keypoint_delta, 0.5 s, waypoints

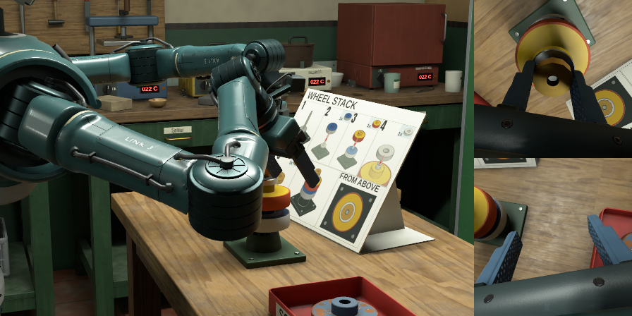R 93 308 1235, 46 79 40, 66 0 -75, 76. L 51 340 1415, 0 100 0, 46 0 89, 40. Base. Camera 513, 0 22 98, 100 0 0

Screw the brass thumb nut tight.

R501500500498500500500499502 L500501499505499511497500494 B501500500
